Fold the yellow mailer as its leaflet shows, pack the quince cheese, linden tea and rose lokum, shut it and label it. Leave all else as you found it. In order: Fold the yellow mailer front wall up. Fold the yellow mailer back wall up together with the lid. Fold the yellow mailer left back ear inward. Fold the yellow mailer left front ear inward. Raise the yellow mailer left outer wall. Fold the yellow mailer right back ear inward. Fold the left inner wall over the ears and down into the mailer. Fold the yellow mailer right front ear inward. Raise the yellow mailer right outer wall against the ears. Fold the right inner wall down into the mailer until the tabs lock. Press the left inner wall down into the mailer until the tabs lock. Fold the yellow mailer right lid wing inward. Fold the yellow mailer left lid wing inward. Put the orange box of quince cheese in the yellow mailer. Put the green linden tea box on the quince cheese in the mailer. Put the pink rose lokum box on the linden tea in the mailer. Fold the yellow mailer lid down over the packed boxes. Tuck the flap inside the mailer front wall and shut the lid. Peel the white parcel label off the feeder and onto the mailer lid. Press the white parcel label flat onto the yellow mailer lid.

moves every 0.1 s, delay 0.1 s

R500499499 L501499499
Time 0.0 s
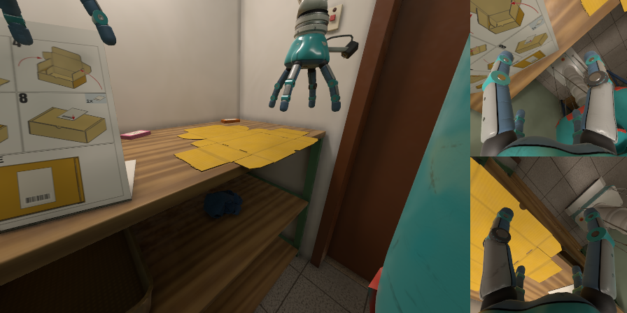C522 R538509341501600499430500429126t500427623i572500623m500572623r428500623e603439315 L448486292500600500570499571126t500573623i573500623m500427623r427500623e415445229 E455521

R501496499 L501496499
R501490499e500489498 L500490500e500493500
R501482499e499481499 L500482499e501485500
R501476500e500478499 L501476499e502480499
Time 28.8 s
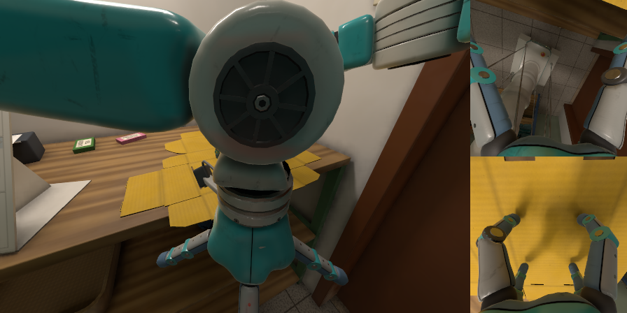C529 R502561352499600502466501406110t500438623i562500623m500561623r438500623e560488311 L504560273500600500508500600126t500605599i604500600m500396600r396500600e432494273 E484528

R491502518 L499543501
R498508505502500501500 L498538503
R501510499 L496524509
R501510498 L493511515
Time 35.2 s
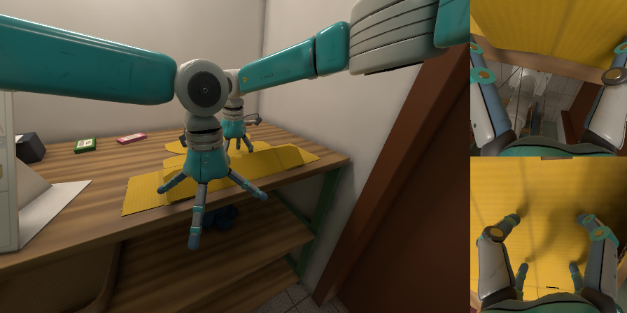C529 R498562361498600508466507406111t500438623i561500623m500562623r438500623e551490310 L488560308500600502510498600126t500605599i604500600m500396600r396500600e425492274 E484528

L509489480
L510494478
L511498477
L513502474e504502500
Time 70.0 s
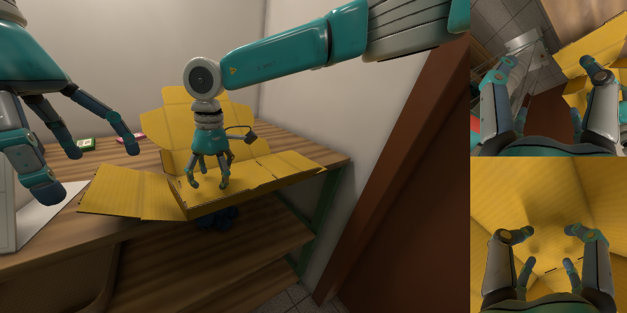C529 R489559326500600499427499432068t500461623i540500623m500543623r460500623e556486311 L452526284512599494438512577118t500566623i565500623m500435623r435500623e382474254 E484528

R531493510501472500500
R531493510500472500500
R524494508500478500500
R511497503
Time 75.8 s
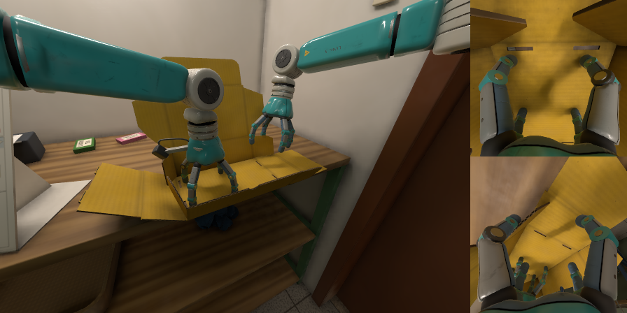C529 R527549354486598483526487404107t500439623i560500623m500560623r440500623e583483312 L483563323500600500406500534119t500566623i566500623m500434623r432500623e434492274 E484528

R492497484502500503500t500502500 Li496500501r501500500
R490498485502500503500t500503500 Lr501500500
R487499487502500504500t500504500 Lr502500500
R484500489501500505500t500505500 Li495500501
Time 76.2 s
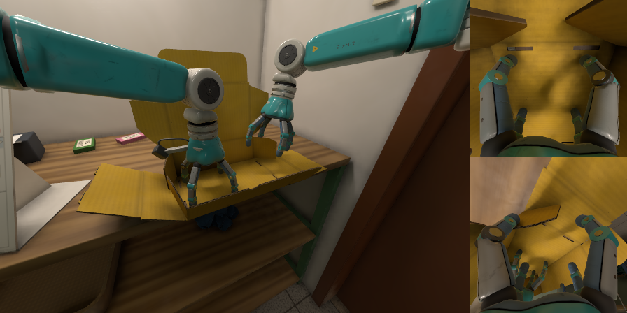C529 R523548347481597487526492404108t500439623i560500623m500560623r440500623e590482310 L483563323500600500406500534119t500566623i566500623m500434623r432500623e434492274 E484528

R482501492500500505500 Lt500497501
R480502494500500505500
R479504497499499505500t500503501 Lr503500501
R482506500
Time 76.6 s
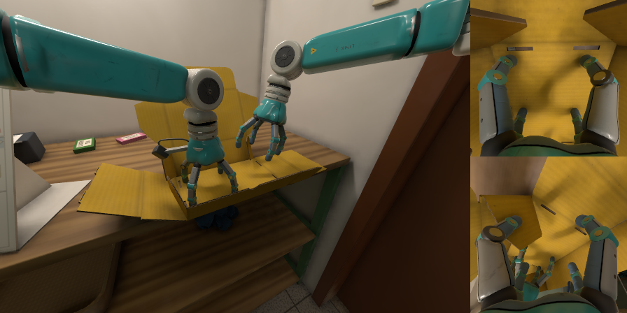C529 R516549344475596488525494403105t500442623i560500623m500560623r440500623e589484310 L483563323500600500406500534119t500566623i566500623m500434623r433500623e434492274 E484528

R487505501499499502500
R493502501 Li494500502r503500501
R505498503500500499500t500499500
R518494504501500496500
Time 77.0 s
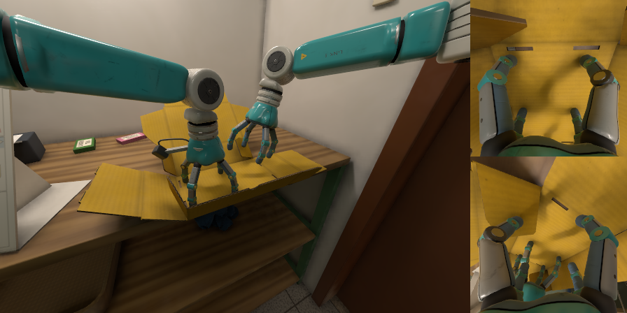C529 R512550345473595486526494404103t500443623i560500623m500560623r440500623e585486311 L484563323500600500406500534119t500566623i567500623m500434623r433500623e434492274 E484528

R522494510501502494500t500498500 Lm500500501r504500501
R514497518499505493500t500498500
R506500525498509492500t500498500
R500502529498511492500 Li493500502r504500501
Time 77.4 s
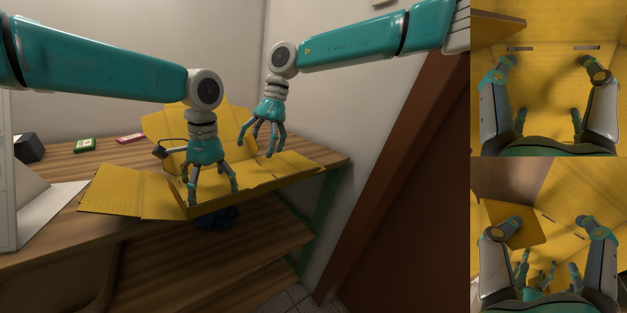C529 R519549350481597487520491402105t500441623i560500623m500560623r440500623e585484311 L483563323500600500406500534119t500566623i566500623m500434623r434500623e434493274 E484528

R498503531498511492500
R498504531498511491500 Lr504500501
R499503523499509493500 Lt500496501
R500502511
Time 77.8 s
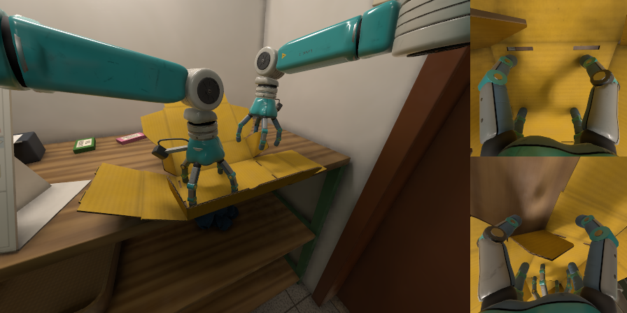C529 R519550363491599487503487401106t500440623i560500623m500560623r440500623e568484313 L484563323500600500406500534119t500566623i566500623m500434623r434500623e434492274 E484528

R501500504501501499500
hold
hold
Rt500516501i486500501m500486501r514500501 Li492500502
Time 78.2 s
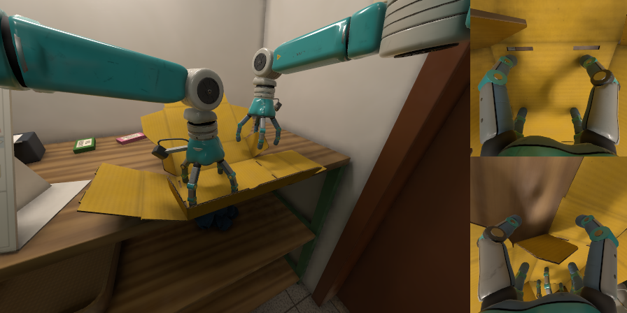C529 R519550365492599488500488401106t500440623i560500623m500560623r440500623e563484313 L484563323500600500406500534119t500566623i566500623m500434623r434500623e434492274 E484528

Rt500522501
Rt500513503i492500502m500492502r507500502
Rt500510503i495500503m500495503r505500503 Lr504500501
Rt500510502i495500502m500495502r505500502
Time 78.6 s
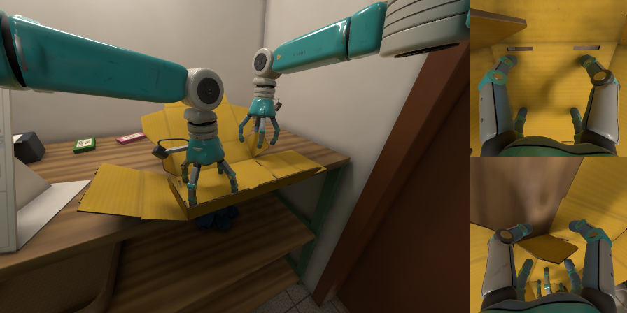C529 R519550365492599488500488401078t500458626i549500625m500549625r451500625e564484313 L483563323500600500406500534119t500566623i566500623m500434623r434500623e434492274 E484528

Rt500514501i492500502m500492502r507500502
Rt500515500i490500501m500490501r509500501
Rt500515499i491500501m500491501r509500501 Li491500502m500500499
Rt500516497i490500500m500490500r510500500
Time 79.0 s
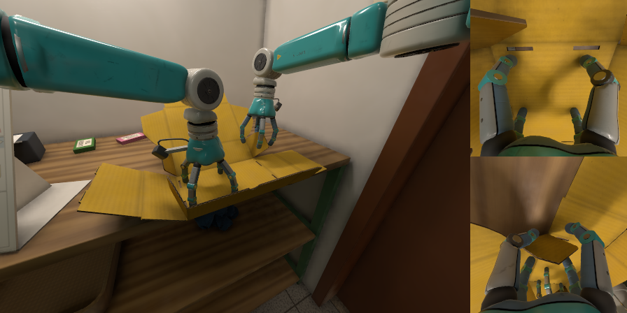C529 R519550365492599488500488401051t500475627i540500627m500540627r459500627e564484313 L483563323500600500406500534119t500566623i566500623m500434623r434500623e434492274 E484528

Rt500517496i490500500m500490500r510500500
Rt500516495i490500500m500490500r510500500 Lm500501500
Rt500511496i490500499m500490499r509500499
Rt500507497i497500498m500497498r503500498 Lm500501501
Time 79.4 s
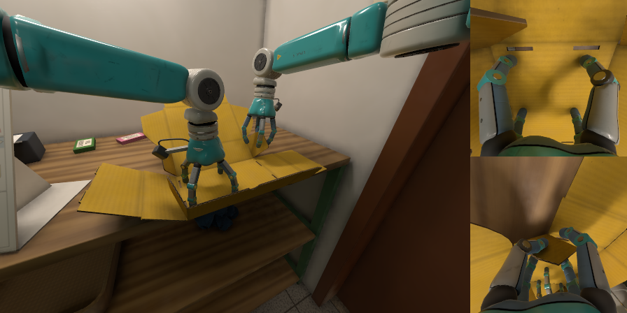C529 R519550365492599488500488401025t500492623i530500627m500530627r469500627e564484313 L483563323499600500406499534119t500566623i567500623m500434622r434500623e434492274 E484528

Rt500503499i491500499m500491499r507500500 Lt500495502i490500503
Ri491500499m500491499r508500500
Ri492500500m500492500 Lm500501501
Ri491500498m500491498r510500498 Lr505500502
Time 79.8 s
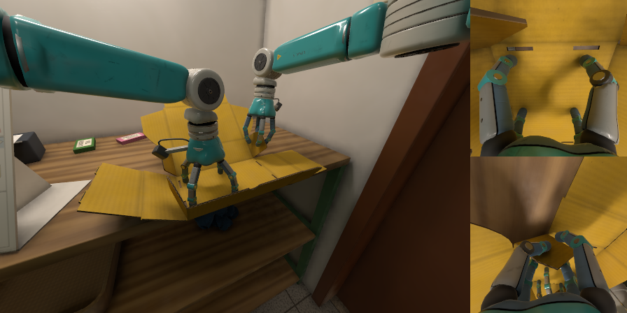C529 R519550365492599488500488401012t500496621i521500626m500522626r476500627e564484313 L483563323499600500406499534119t500566624i566500623m500434623r434500623e434492274 E484528

Ri490500497m500490497r510500497
Rt500503498i490500497m500490497r510500497 Lt500495501m500501501
Rt500505496i491500497r509500497
Rt500507495i491500497r509500497 Li489500502
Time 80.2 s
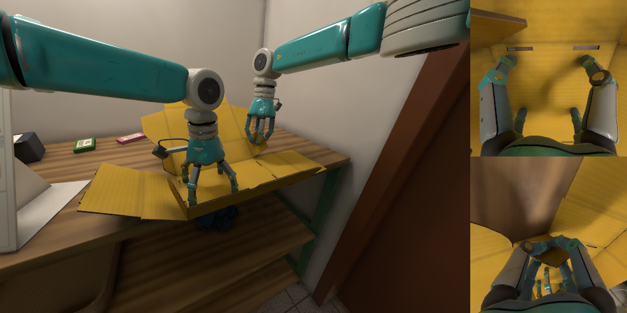C529 R519550365492599488500488401008t500495622i511500623m500517625r486500624e564484313 L483563323500600500406499534119t500566624i566500623m500434623r434500623e434492274 E484528

Rr509500498
hold
Lt500495501i489500503
hold
R500500500500501499500t500496502i496500500m500495498r504500498 Lt500495500
R497500499501505497500i495500500
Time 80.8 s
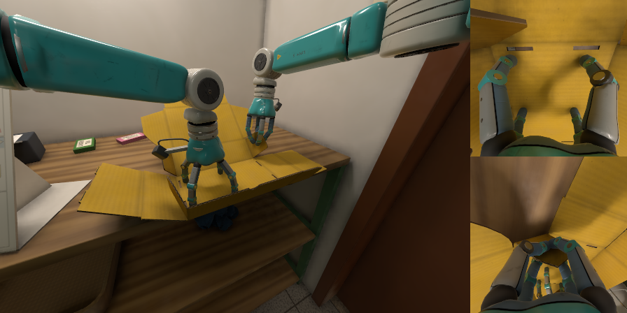C529 R519550365492599488500488401007t500495621i509500623m500516625r488500625e564485313 L483563323500600500406500534118t500566623i566500623m500434623r434500623e434492274 E484528

R493499499501508494500i494500500 Li488500503
R491499498502509492500t500507496i487500492m500485493r515500492 Lr505500501
R492499498503509492500t500517489i476500481m500475484r526500483 Lt500497501m500502501
R495499497505507496500t500524482i469500471m500468475r533499474
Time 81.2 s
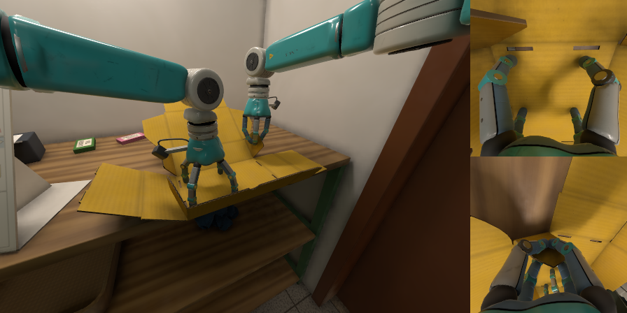C529 R516550364500600491487492401007t500492623i506500624m500512624r491500624e560483312 L484563323500600500406500534117t500564623i566500623m500434623r434500623e434492274 E484528

R498498495507504500500i470500474m500470478r531499476 L499509498t500498501
R502498494510502503500t500521484i471499475m500471479r529499477 L499494498
R503498493511501505500t500521484i471499475r529499477 L499476498
R504498491511500505500i471499475m501472479r529498477 L500461499t500501500i498500500m500500499r501500500e491476504
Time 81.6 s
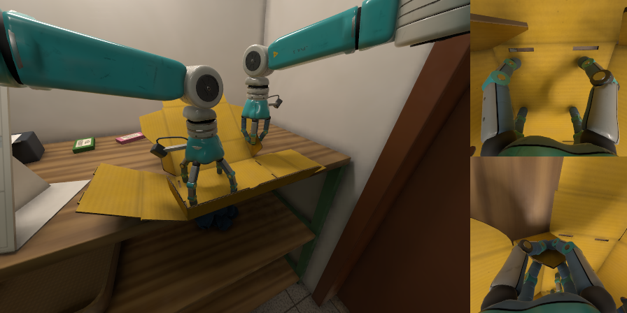C529 R516550361498600506481506402003t500493622i506500623m500510623r493500623e572480312 L483558323500600500406500534114t500563624i557500626m500436624r438500624e432490274 E484528

R505499491511500505500i472499475m501472479r529498477 L501456498t500503499i507500498m500499499r497500499
R504500491512500505500i472498475m501472479r529498477 L499456495i509500498r496500499
R504500492512500505500t500522484i472498476m501472480r529497477e525493496 L497460491500499500500t500502500
R504501492511499505500i472498476m501472480r529497477e522496496 L491470477501496499500i504500499m500499500
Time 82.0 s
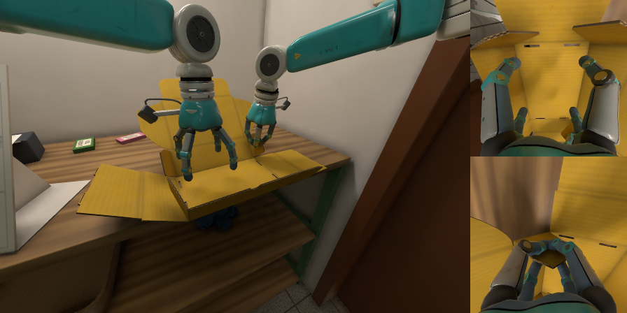C529 R517551358491597521480519404003t500493622i506500623m500510623r493500623e581478312 L483542322500600500406500534117t500565623i563500624m500435623r436500623e429482275 E484528

R504501492511499505500t501522483i472497476m501473480r529497477e519498496 L485481463501494497500
R504502492512500505500i472497476m502473480r529497477 L481490455501494496500
R503502493511500505500t501522483i472497476m502473480r529496477 L481494453501494497500
R502501495506500503500t501522483i472497476m502473480r529496477 L481497452500493497500
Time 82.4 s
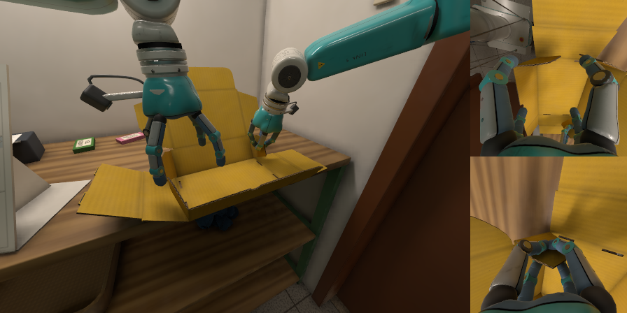C529 R519552356483591537478533408003t500493622i506500623m500510623r493500623e590477310 L476535306504600503403503526118t500566623i565500623m500434623r435500623e413477272 E484528

R501499497502500501500i472496476m502473480r529496477 L482497452500493496500
R500499499t501522482i472496476m502473480r529496477 L481496451500494496500e466497482
Rt501523482i472496476m502473480r529495477 L481496452500494497500e468497481
Rt501523482i472496476m502474481r529495477 L482496452500493497500
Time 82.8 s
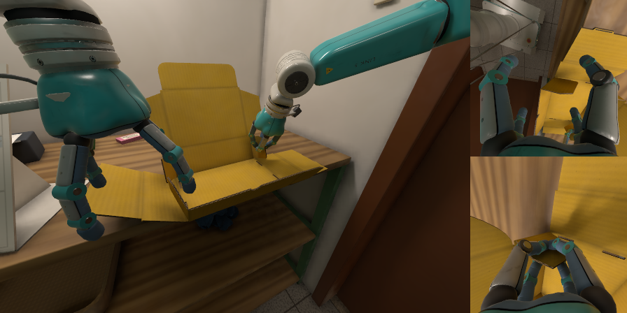C529 R519552355481590540477536409003t500493622i506500623m500510623r493500623e593478309 L468533285509599505402508516118t500566623i565500623m500434623r435500623e396476265 E484528

Rt501523482i472496476m502474481r528495478 L482499454500493497500
Rt501523482i472496477m502474482r528495478 L485513465500495498500
Rt501523482i472495477m503474482r528495478 L488528477500497499500
Rt501523481i472495476m503474482r528495478 L490534483499498499500
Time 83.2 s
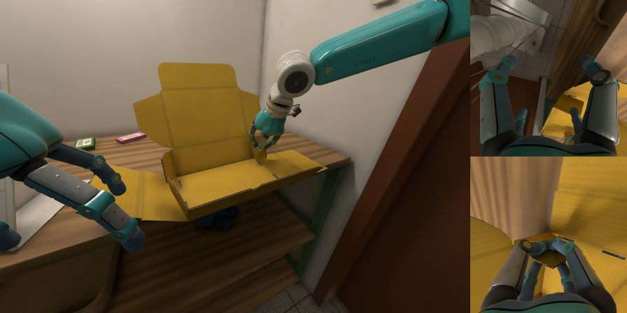C529 R519552355481590540477536409003t500494622i506500623m500510623r493500623e593478309 L460539268512599507401512506118t500566623i565500623m500434623r435500623e382481255 E484528

Rt501523481i472495476m503475482r528494478 L490536483499498499500
Rt501523481i472495476m503475482r528494478 L489535483500497500500
Rt501523481i472495477m503475483r528494478 L489535483500497500500
Rt501523481i472495477m503475483r528494479 L490535483500497499500
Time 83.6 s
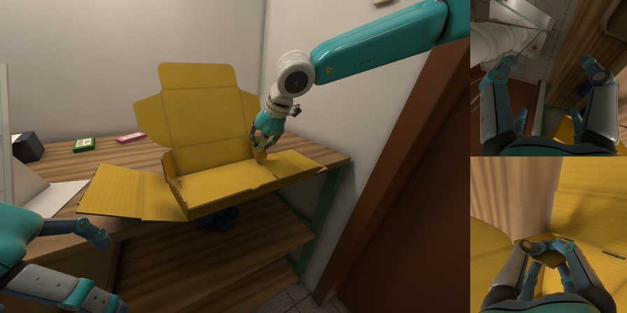C529 R519552355481590540477536409003t500494622i506500623m500510623r493500623e593478309 L456553261513599506401513503118t500566623i565500623m500434623r435500623e379489250 E484528

Rt501524481i472495477m503475484r528494479 L490533484
Rt501524481i473494477m503476484r528494479 L494519490500499500500
Rt501524481i473494477m503476484r528494479
Rt501524481i472494477m503476484r527493479 L501499499
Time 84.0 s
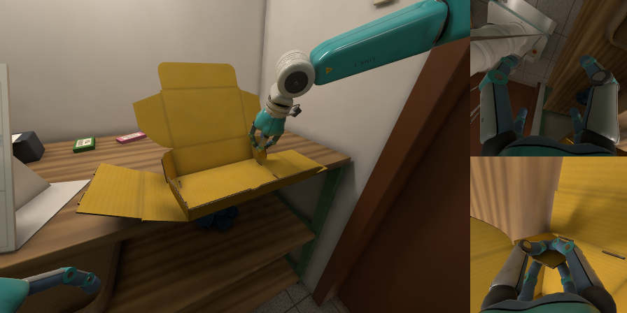C529 R519552355481590540477536409003t500494622i506500623m500510623r493500623e593478309 L453565256514599507401514500118t500566623i565500623m500434623r435500623e376498242 E484528

Rt501524480i472494477m503476484r527493479
Rt501524480i473494477m504477484r527493479
Rt501524480i473494477m504477485r527493479 L500499500
R500498498t501524480i472494477m504477485r527493480
Rt501524480i472493477m504477485r527493480
Rt501524480i472493477m504477486r527492480
